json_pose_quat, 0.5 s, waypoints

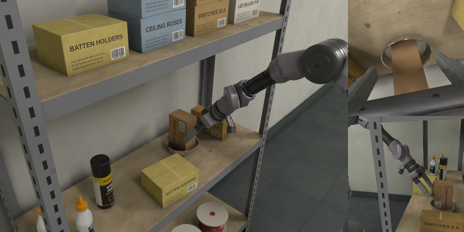R 298 -675 114, 25 -53 -81, 90 43 0, 110. Camera 766 244 785, -32 -80 -50, -93 37 1
{"arm": {"position": [0.298, -0.675, 0.114], "rotation": [0.261, 0.506, 0.805, -0.165], "gripper": 0.110}}

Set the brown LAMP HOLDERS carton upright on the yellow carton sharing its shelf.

{"arm": {"position": [0.334, -0.753, 0.114], "rotation": [0.271, 0.505, 0.802, -0.169], "gripper": 0.082}}
